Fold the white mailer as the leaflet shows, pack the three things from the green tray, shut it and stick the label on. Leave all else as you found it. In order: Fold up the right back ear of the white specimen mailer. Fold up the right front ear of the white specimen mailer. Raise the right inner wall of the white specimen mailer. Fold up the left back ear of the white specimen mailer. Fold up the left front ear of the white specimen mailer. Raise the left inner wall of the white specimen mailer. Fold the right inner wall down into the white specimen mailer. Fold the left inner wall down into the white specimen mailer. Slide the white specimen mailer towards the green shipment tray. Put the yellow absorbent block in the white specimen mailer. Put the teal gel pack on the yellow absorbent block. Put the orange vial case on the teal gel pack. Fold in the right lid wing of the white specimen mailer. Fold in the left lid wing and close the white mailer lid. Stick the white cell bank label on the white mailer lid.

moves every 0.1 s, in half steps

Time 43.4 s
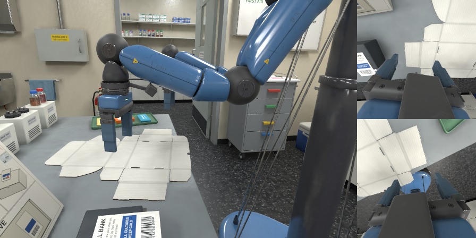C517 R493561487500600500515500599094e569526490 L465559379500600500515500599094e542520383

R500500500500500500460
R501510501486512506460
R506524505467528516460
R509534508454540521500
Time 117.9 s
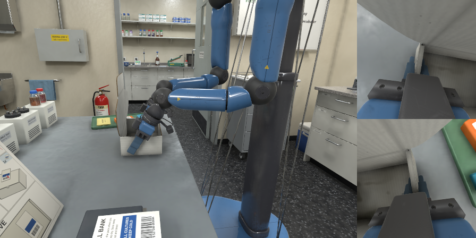C517 R457590483449585492485500599013e555528527 L459590426447585492485500599017e568528417

R500494500500500500540 L503496500
R501462501499500504540 L517464502499500504500
R507428501500500506540 L530432506500498506500
R527414511502498491540 L534428504513488501500
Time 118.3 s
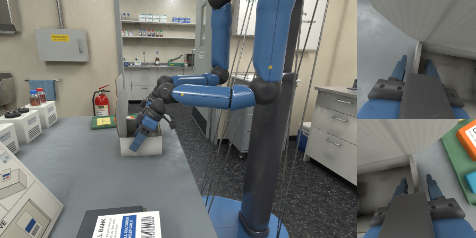C517 R457582483447584492485500599059e557528529 L463582427446584492485500599050e573528416

R542418525504494474500 L531442499524478495500
R533444544511482467500 L522464496533472487500
R514472562514468467500 L517480496540468483500
R496488570514458472500 L513488495542468481500
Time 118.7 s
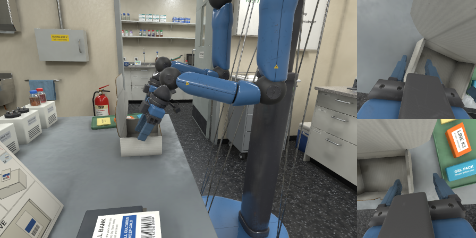C517 R464569492467594492471498596085e556528527 L469573427453588503464478591050e575528416

R488494573513454477500 L513488495540468483500
R482498570513452480500 L514484497540468483500
R473498565512450484500 L517484496542468481500
R459500554512450487500 L512482490542468481500
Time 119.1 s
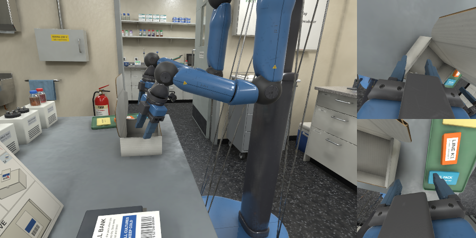C517 R460568507485599492438496578085e546528523 L472570426463591521439459568050e572528418

R447504544512450490500 L500478479543468480500
R431508532510448492500 L481470453551468476500
R419510521507448495500 L463458428558468475500
R411510514506448497500 L454450423561468469500
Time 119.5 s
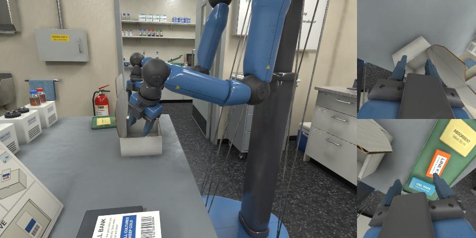C517 R445570515494600495412497547085e527526523 L468563416470583548418452532050e560528415

R407512510506446497500 L453448433561466463500
R408512509504446498500 L454448455556464459500
R410510510506448500500 L458450481552466452500
R409510511506448500500 L459454506549468450500
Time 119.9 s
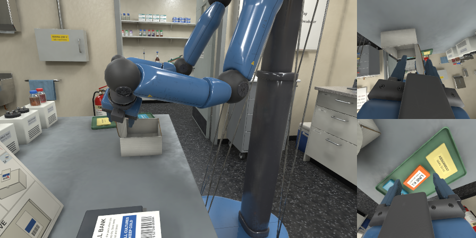C517 R424573517498600497400498508085e506517522 L458551405477564574403477491050e540523402

R409510511504448498500 L462462527543472453500
R418510510503454500500 L471488555525488469500
R431508508503462500500 L481512577509502490500
R446506505503470500500 L487520588501510499500
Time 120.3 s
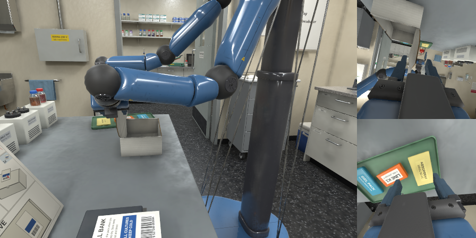C517 R406575519501600499404500473085e485501522 L451548416483552584402504478050e533521402

R473500503501484501500 L489522590500512500500
R494500500 L491520578501510501500
L496510543
hold
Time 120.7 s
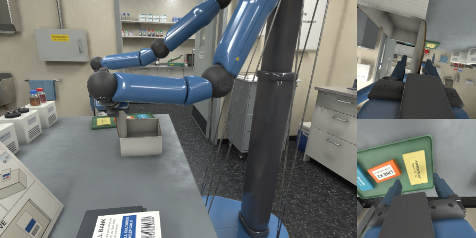C517 R402575520500600499406500466085e480496522 L449552432489551585401504485050e532521406

L501500499499500501500
hold
hold
hold
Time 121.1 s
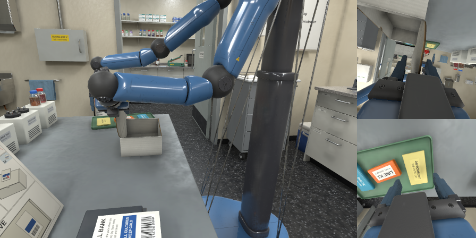C517 R403575519500600499406500466085e480496522 L449552432489552585401503485050e532521406

hold
R501498501 L500498500
R500498503
hold
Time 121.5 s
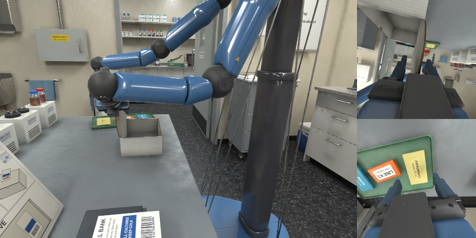C517 R403575520500600499406500466085e480496522 L449552432489552585401503485050e532521406

hold
hold
R500498500 L501498501
Re506518500 L501496501e500512500
Re510534501 Le500524500
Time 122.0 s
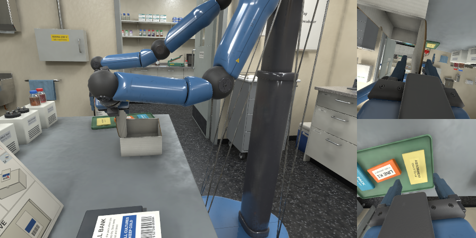C517 R402575520500600499406500466085e480498522 L450552432489552585401503485050e532522407

R503498500e510542501 Le499528499
Re508540500 Le496530499
Re506540500 Le496532499
R500500500e503536500 L500500500e496532499
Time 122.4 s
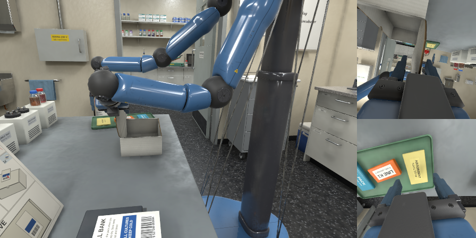C517 R403575520500600499406500466085e482507522 L449552432489552585401503485050e532529406

Re503530500 Le496526499
R500502500e500520500 L501500499e496518499
Re500510500
hold
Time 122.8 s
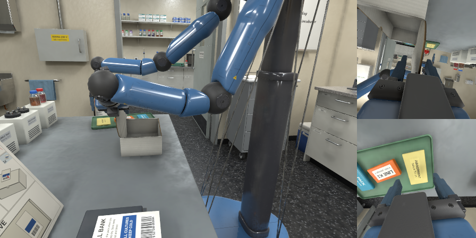C517 R402575520500600499406500466085e482512522 L449552432489552585401503485050e531533406

hold
hold
R500502500500500500496 L500500500500500500460
R501518499 L500500500500500500460
R501538499 L500500500500500500460
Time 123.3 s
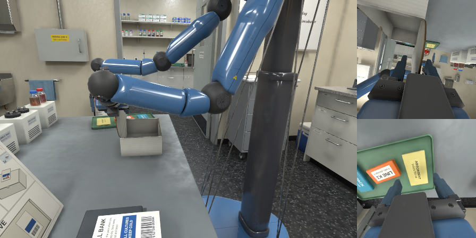C517 R403578519500600499406500466085e482512522 L449552432489552585401503485050e531533406

R500548497
R500550497
R500552497 L501500501500500500464
R500548500
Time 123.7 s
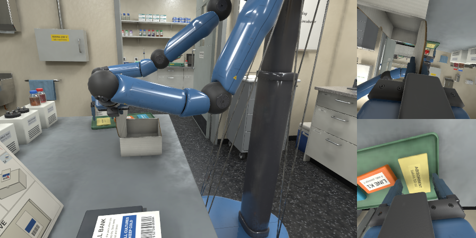C517 R403590519501600499406500466081e480509522 L450552432489552585401503485010e531533406

R500528500
R500508500
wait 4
R500500500500500500497
hold
